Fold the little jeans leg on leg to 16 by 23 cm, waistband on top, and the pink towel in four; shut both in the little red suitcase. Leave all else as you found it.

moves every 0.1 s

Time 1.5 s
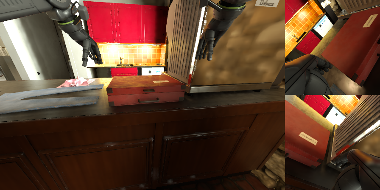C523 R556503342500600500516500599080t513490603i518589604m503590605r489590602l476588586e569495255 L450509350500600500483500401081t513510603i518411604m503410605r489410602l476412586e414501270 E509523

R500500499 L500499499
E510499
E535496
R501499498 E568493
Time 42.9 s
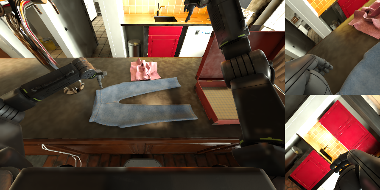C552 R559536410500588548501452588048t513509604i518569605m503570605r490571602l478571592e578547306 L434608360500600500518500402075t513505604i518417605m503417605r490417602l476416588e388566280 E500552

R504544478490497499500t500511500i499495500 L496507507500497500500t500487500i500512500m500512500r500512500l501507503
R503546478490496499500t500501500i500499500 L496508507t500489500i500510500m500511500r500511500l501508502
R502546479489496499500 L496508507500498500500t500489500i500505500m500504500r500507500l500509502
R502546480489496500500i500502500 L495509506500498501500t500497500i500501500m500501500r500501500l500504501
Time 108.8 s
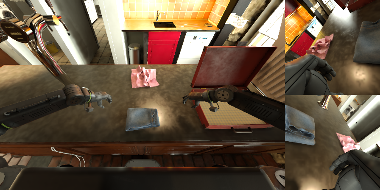C552 R572625327500600500423500564040t512513604i517566605m503566605r489566602l477568592e626563251 L445623327500600500436500424035t513485604i518437605m503437605r489437602l477435592e376566259 E500552

hold
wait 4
L501500498
hold
hold
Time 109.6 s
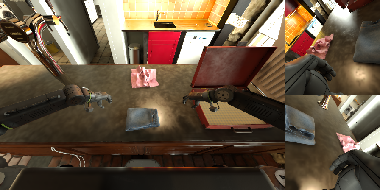C552 R572625327500600500423500564040t512513604i517566605m503566605r489566602l477568592e626563251 L445623327500600500436500423035t513485604i518437605m503437605r489437602l477435592e376566259 E500552

hold
R490499500500503500500t500497500i500503500m500503500r500503500l500503500
R479500501500507499500t500491500i500508500m500509500r500508500l501507500
R463500503499511499500t500486500i500514500m500514500r500514500l500510498e492511520
R452500504498514499500t500488500l500508498
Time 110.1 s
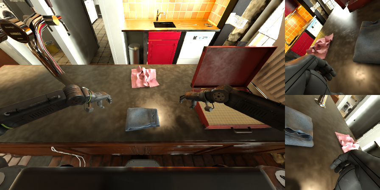C552 R566626328500600499428501569055t512506605i518574605m503574605r489574603l477575592e625565254 L445623327500600500436500423035t513485604i518437605m503437605r489437602l477435592e376566259 E500552

R445500505498516499500t500492500i500507500m500507500l500506497
R444501505499517499500
R445501504499518499500
R446501504499518499500
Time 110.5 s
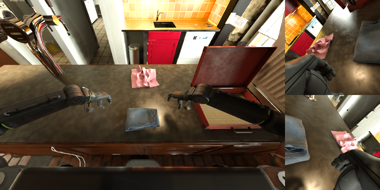C552 R548626330502600497442504582070t512498604i518581605m503581605r489581602l478578590e619573265 L445623327500600500436500423035t513485604i518437605m503437605r489437602l477435592e376566259 E500552

R447502503499518499500
R448503503499518499500
R449504502498518499500e458522538
R450504502498517499500e456512540
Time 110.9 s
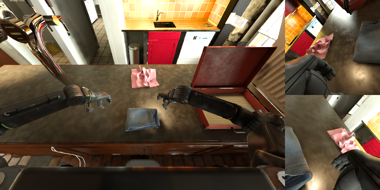C552 R530628331502600494462506592070t512498604i518581605m503581605r489581602l478578590e606583278 L445623327500600500436500423035t513485604i518437605m503437605r489437602l477435592e376566259 E500552

R452505502498517499500e455503541
R452507501498517499500e454497540
R454512501498517499500e452489540
R456517500497516499500e451484537 L501499499
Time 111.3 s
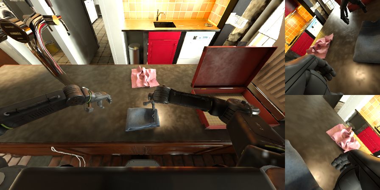C552 R515630332502600491479509597070t512498604i518581605m503581605r489581602l478578590e590583292 L445623327500600500436500423035t513485604i518437605m503437605r489437602l477435592e376566259 E500552

R461522500497514499500e454486530
R467523500498512500500e458492522
R475520500498509500500e466495515
R482515499499507500500e474495511
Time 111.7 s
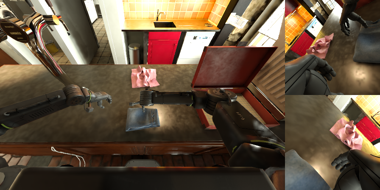C552 R501638333501599487497513599070t512498604i518581605m503581605r489581602l478578590e576579301 L445623327500600500436500423035t513485604i518437605m503437605r489437602l477435592e376566259 E500552

R490508499e485495506
Re493497503
hold
hold
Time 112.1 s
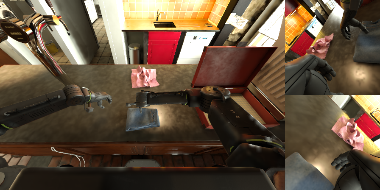C552 R498640333501599486500514599070t512498604i518581605m503581605r489581602l478578590e571578303 L445623327500600500436500423035t513485604i518437605m503437605r489437602l477435592e376566259 E500552

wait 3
R502500498
R503500498
hold
hold
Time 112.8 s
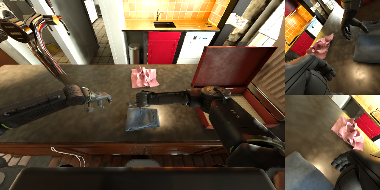C552 R498641332501599487500513599070t512498604i518581605m503581605r489581602l478578590e572578303 L445623327500600500436500423035t513485604i518437605m503437605r489437602l477435592e376566259 E500552

hold
R501499499
hold
R501500499t500505500i500495500m500495500r500496500l499499500
R501503498e499496502
R501507498t500503500i500499500m500499500r500496500e497496502
R501510498499500500500t501511500i500494500m500497500e496495503
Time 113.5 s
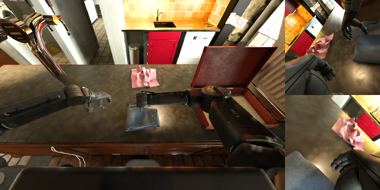C552 R498642332501599487500513599062t512502605i518577605m503577605r489577602l478575592e572578303 L445623327500600500436500423035t513485604i518437605m503437605r489437602l477435592e376566259 E500552

R501513498t500501500i500499500m500499500e496497502
R501514498e496498502
R501514498e495498502
R501514498499500500500e495498502
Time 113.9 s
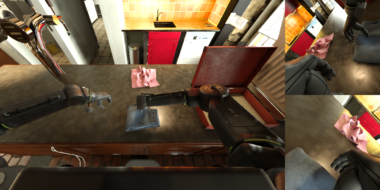C552 R498646332501599486500514599058t513504605i518575605m503576605r489576602l478575592e570577304 L445623327500600500436500423035t513485604i518437605m503437605r489437602l477435592e376566259 E500552

R501514499e495500501
R501514499
R502514499
R502512499
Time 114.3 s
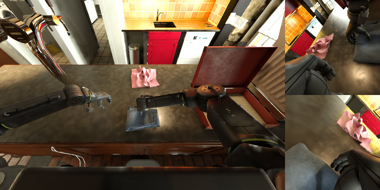C552 R498652332501599485500515599059t512503605i518575605m503576605r489576602l478575592e569578304 L445623327500600500436500423035t513485604i518437605m503437605r489437602l477435592e376566259 E500552

R501510499
R501507499
R501505499
hold
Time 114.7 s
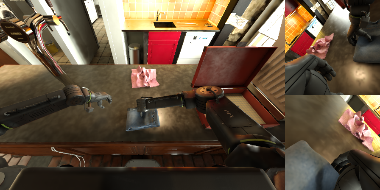C552 R498654332501599484500516599060t513503604i518575605m503576605r489576602l478575592e568579303 L445623327500600500436500423035t513485604i518437605m503437605r489437602l477435592e376566259 E500552

hold
hold
Rt500506500i500495500m500495500r500496500l499496500
Rl499496500
Ri500495500m500495500r500496500l499497500
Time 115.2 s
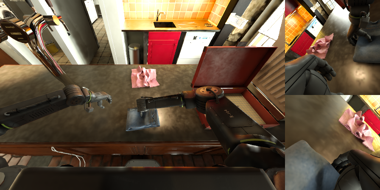C552 R498654332501599484500516599057t513503604i517573605m503573605r489574602l477571593e568579303 L445623327500600500436500423035t513485604i518437605m503437605r489437602l477435592e376566259 E500552

Rt500506500i500495500m500495500r500495500l499501499
Rt500506500i500495500m500495500r500495500l499503498
Rt500506500i500495500m500495500r500495500l499504498
Rt500507500i500495500m500495500r500495500l499508498
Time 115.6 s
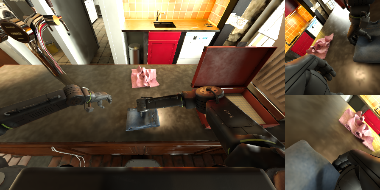C552 R498654332501599484500516599050t513504604i517566605m503566605r489568602l477568593e568579304 L445623327500600500436500423035t513485604i518437605m503437605r489437602l477435592e376566259 E500552

Rt500502500i500495500m500495500r500495500
Ri500495500m500495500r500495500
Ri500495500m500495500r500495500
Ri500495500m500495500r500494500
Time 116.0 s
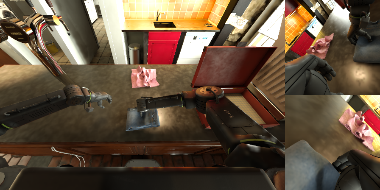C552 R498654332501599484500516599044t513504604i517561605m503561605r489562602l477576592e568579303 L445623327500600500436500423035t513485604i518437605m503437605r489437602l477435592e376566259 E500552

Ri500495500m500495500r500494500
Ri500495500m500495500r500494500
Ri500495500m500495500r500494500
Ri500495500m500495500r500494500
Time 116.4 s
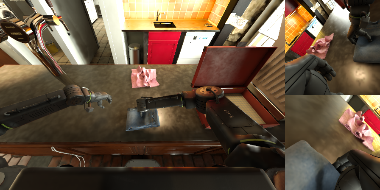C552 R498654332501599484500516599039t513503604i517555605m503555605r489555603l476576592e568579303 L445623327500600500436500423035t513485604i518437605m503437605r489437602l477435592e376566259 E500552

Ri500494500m500495500r500494499
Ri500494500m500495500r500494499
Ri500494500m500495500r500494500
Ri500493500m500495500r500495500
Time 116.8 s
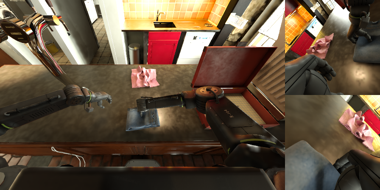C552 R498654332501599484500516599033t513503604i517549606m503549605r489549602l476576592e568579303 L445623327500600500436500423035t513485604i518437605m503437605r489437602l477435592e376566259 E500552

Ri500493500m500495500r500495500
Ri500492499m500494500r500494499
Ri500492498m500494500r500494500
Rm500494500r500494500
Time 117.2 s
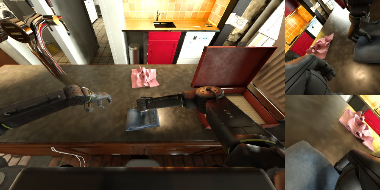C552 R498654332501599484500516599027t513503604i518542606m503543606r489543602l476576592e568579303 L445623327500600500436500423035t513485604i518437605m503437605r489437602l477435592e376566259 E500552

Rt500511500i499495498m500497498r500495500
Rt501530496i498488494m501493496l501499500
Rt504546487i497481489m501490493l501498501
Rt505550482i497480487m501488494l501498501
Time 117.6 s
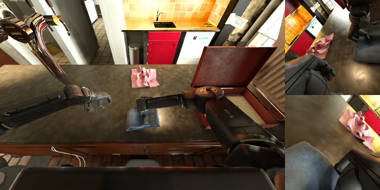C552 R498654332501599484500516599014t512509604i517534603m504538604r489539603l477575592e568579304 L445623327500600500436500423035t513485604i518437605m503437605r489437602l477435592e376566259 E500552

Rt505545481m501490495l500498501
Rt506544481
Rt506545479
Rt506545479
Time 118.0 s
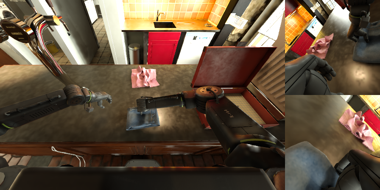C552 R498654332501599484500516599006t512515604i517534603m504534603r489539603l476573592e568579304 L445623327500600500436500423035t513485604i518437605m503437605r489437602l477435592e376566260 E500552

Rt506545479l501500500
Rt506545478
hold
Rt506545478
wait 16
R502500499
R502496498502500500500
R502489497504500500500t506545478
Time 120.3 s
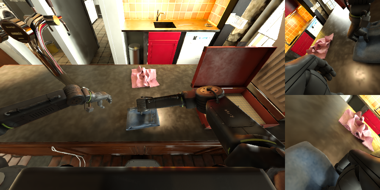C552 R498654332501599484500516599006t512517604i517535603m504535603r489539603l477573592e568579304 L445623327500600500436500423035t513485604i518437605m503437605r489437602l477435592e376566260 E500552

R501483496505500500500e502486505
R501479494505500501500e500478508
R501478493504500500500e498474509
R501480494503500500500t506544478e498475508
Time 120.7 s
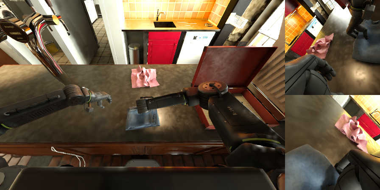C552 R498647330500599490500510599005t513518604i517536603m504535604r489539603l477573592e569573305 L445623327500600500436500423035t513485604i518437605m503437605r489437602l477435592e376566259 E500552

R501482495503500500500e498479506
R501486496e497482505
R501489496502500500500e497485504
R501493498
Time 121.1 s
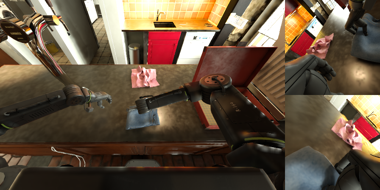C552 R498643329500600493500507600005t513518604i517536603m504536604r489539603l477573592e568567307 L445623327500600500436500423035t513485604i518437605m503437605r489437602l477435592e376566259 E500552

R501496498
hold
hold
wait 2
R501498498
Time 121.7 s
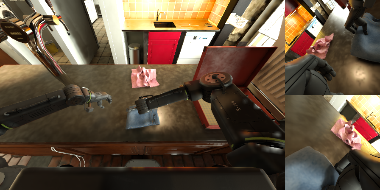C552 R498642329500600493500507600005t513518604i517536603m504536604r489539603l477573592e568565307 L445623327500600500436500423035t513485604i518437605m503437605r489437602l477435592e376566259 E500552

R501494496501500500500e499495501
R501488492504500500500e496487503
R502481488507500500500e496480504
R503475485509500500500e494472505
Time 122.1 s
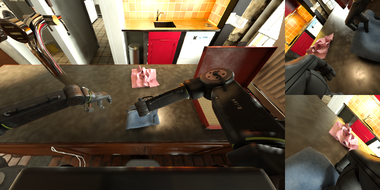C552 R498638326500600499500501600005t513518604i517536603m504536604r489539603l477573592e567562308 L445623327500600500436500423035t513485604i518437605m503437605r489437602l477435592e376566259 E500552

R504471485510500500500e492467505
R505470487510501500500e486460504 Le500498502
R506469491509502499500e484454503
R507468495508503499500e481451500
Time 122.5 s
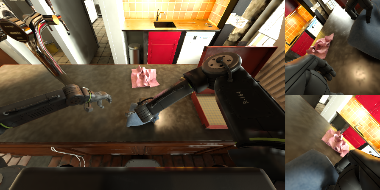C552 R500627323500599511501489599005t513518604i517537603m503536604r489539603l477573592e564549309 L445623327500600500436500423035t513485604i518437605m503437605r489437602l477435592e376565259 E500552

R509469497507503499500e483452497
R510469498506504499500e485454494
R512469498505504499500e490456492
R514470498505504500500e493459490
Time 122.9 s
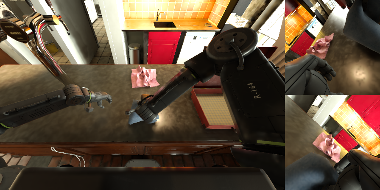C552 R502618323501598517504483598005t512519604i517537604m503536604r489539603l477573592e559533308 L445623327500600500436500423035t513485604i518437605m503437605r489437602l477435592e376565259 E500552

R514472498505503500500e495464489
R513475498505503500500e498470490
R511480498e499477491
R509485498502502499500t506543478e499483493
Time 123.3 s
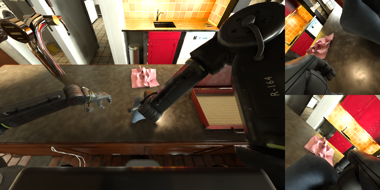C552 R506610323502597523508477597005t512519604i517537604m503537604r489539603l477573592e558522305 L445623327500600500436500423035t513485604i518437605m503437605r489437602l477435592e376565259 E500552

R506491499e499490495
R503495499501501500500
hold
hold
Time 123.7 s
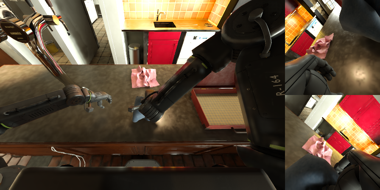C552 R508608323502597524509476597005t512519604i517537604m503537604r489539603l477573592e558520304 L445623327500600500436500423035t513485604i518437605m503437605r489437602l477435592e376565259 E500552

hold
hold
hold
hold
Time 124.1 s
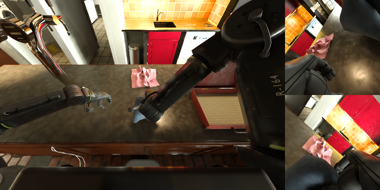C552 R508608323502597524509476597005t512519604i517537604m503537604r489539603l477573592e558520304 L445623327500600500436500423035t513485604i518437605m503437605r489437602l477435592e376565259 E500552

hold
hold
hold
hold
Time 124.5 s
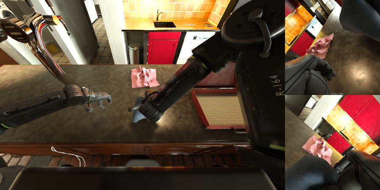C552 R508608323502597524509476597005t512519604i517537604m503537604r489539603l477573592e558520304 L445623327500600500436500423035t513485604i518437605m503437605r489437602l477435592e376565259 E500552

hold
hold
hold
hold
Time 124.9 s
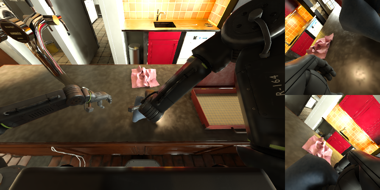C552 R508608323502597524509476597005t512519604i517537604m503537604r489539603l477573592e558520304 L445623327500600500436500423035t513485604i518437605m503437605r489437602l477435592e376565259 E500552

hold
hold
hold
hold
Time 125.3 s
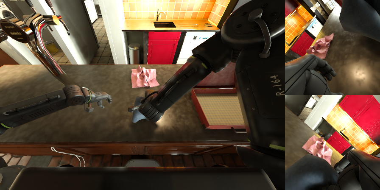C552 R508608323502597524509476597005t512519604i517537604m503537604r489539603l477573592e558520304 L445623327500600500436500423035t513485604i518437605m503437605r489437602l477435592e376565259 E500552

hold
hold
hold
hold
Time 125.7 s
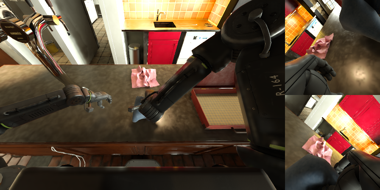C552 R508608323502597524509476597005t512519604i517537604m503537604r489539603l477573592e558520304 L445623327500600500436500423035t513485604i518437605m503437605r489437602l477435592e376565259 E500552

hold
hold
hold
hold
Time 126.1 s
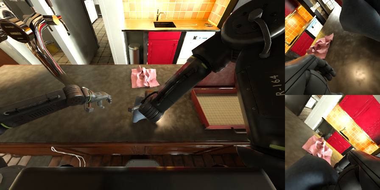C552 R508608323502597524509476597005t512519604i517537604m503537604r489539603l477573592e558520304 L445623327500600500436500423035t513485604i518437605m503437605r489437602l477435592e376565259 E500552

hold
hold
hold
hold
hold
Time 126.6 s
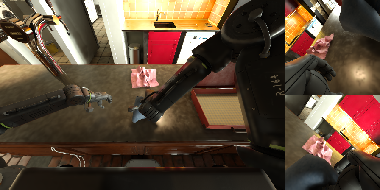C552 R508608323502597524509476597005t512519604i517537604m503537604r489539603l477573592e558520304 L445623327500600500436500423035t513485604i518437605m503437605r489437602l477435592e376565259 E500552

hold
hold
hold
hold
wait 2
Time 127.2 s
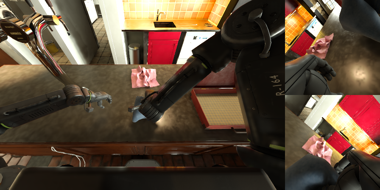C552 R508608323502597524509476597005t512519604i517537604m503537604r489539603l477573592e558520304 L445623327500600500436500423035t513485604i518437605m503437605r489437602l477435592e376565259 E500552

hold
hold
hold
R507496503499501500500
R514493507498502500500
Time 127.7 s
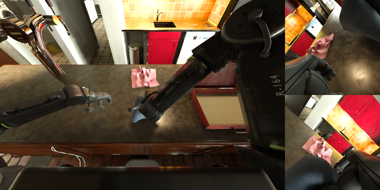C552 R508608323502597524509476597005t512519604i517537604m503537604r489539603l477573592e558520304 L445623327500600500436500423035t513485604i518437605m503437605r489437602l477435592e376565259 E500552

R525489514497503500500
R533486518496504501500e538487487
R538484520495505501500e541485483
R539484519494505501500e541486481
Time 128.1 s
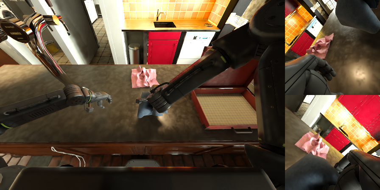C552 R516605328503598520512480597005t512519604i517537604m503537604r489539603l477573592e570516300 L445623327500600500436500423035t513485604i518437605m503437605r489437602l477435592e376565259 E500552

R539486516494505501500e539489480
R539488514494505501500e538494480
R540490511495506501500e542503481
R541491509496507501500e543510482
